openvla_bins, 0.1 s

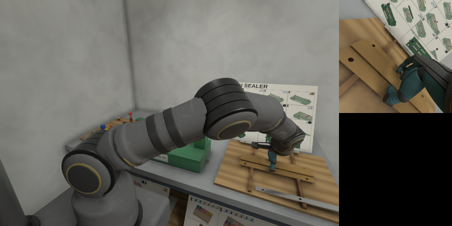R 379 198 644, 3 94 35, 47 -32 82, 24, tips 13 14 90, 14 64 91, 6 37 63. Base. Camera 437, -3 -94 -34

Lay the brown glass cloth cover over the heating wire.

128 128 128 128 128 128 64 128 131 128 128 125 128 128 128 128 128 128 128
